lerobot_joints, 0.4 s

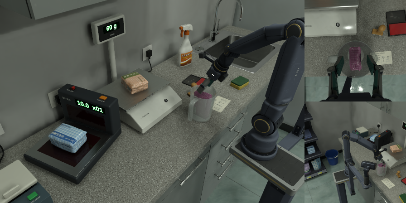R joints -6 -6 -21 135 17 29 141, 440 -53 1081, 42 7 -91, 17 -99 0, 64. Camera -162 740 1716, 62 -51 -59, -63 -78 0
{"j1.pos": -5.7, "j2.pos": -6.1, "j3.pos": -20.8, "j4.pos": 134.7, "j5.pos": 17.2, "j6.pos": 29.2, "j7.pos": 141.2, "grip.pos": 67}

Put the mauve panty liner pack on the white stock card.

{"j1.pos": -6.8, "j2.pos": -1.2, "j3.pos": -22.9, "j4.pos": 138.2, "j5.pos": 27.6, "j6.pos": 22.5, "j7.pos": 130.2, "grip.pos": 67}
